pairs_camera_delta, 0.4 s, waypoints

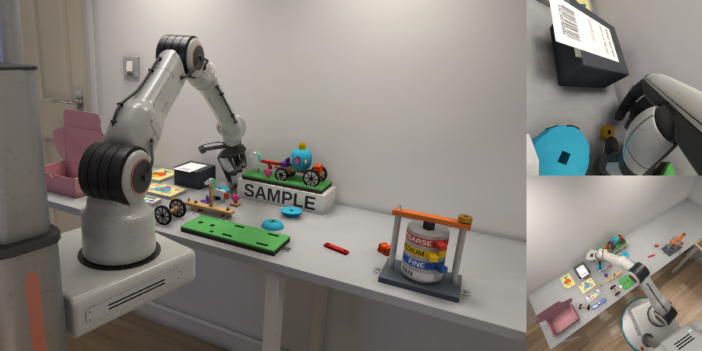R -115 37 1676, 20 91 36, -30 -29 91, 19, tips 24 38 154, 24 96 155, 9 62 104, -14 57 92, -30 56 83. Base. Camera 532, 5 -96 -28

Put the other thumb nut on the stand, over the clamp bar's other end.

position x=+2 y=+18 z=+1 rotation rx=-0.1 ry=+0.5 rz=+0.4 grip=+2 thumb thumb_x=+0 thumb_y=-1 thumb_z=+1 index index_x=+0 index_y=+1 index_z=+1 middle middle_x=+0 middle_y=+0 middle_z=+2 ring ring_x=+0 ring_y=+0 ring_z=+2 little little_x=+0 little_y=+0 little_z=+2 | base forward=+0 left=+0 turn_left=+0.0
